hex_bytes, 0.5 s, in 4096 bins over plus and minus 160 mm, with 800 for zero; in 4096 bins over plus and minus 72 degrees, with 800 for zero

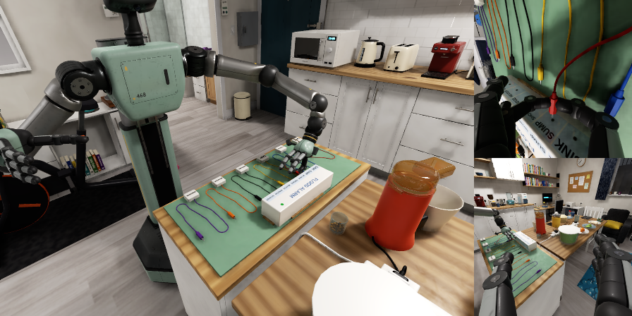R -406 243 440, 98 15 -10, -9 -8 -99, 126, tips 0 -75 145, 23 74 147, 0 74 147, -23 74 147. L 220 579 797, -44 75 -49, 59 65 48, 5, tips 0 13 127, 23 -78 145, 0 -10 130, -23 -78 145. Base. Camera 624, -2 53 85, 100 4 0

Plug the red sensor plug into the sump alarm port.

80080080080080080000080080080080080080080080080080080080079480783684D7FF800FFF800800800800800800800800800800800800800800800
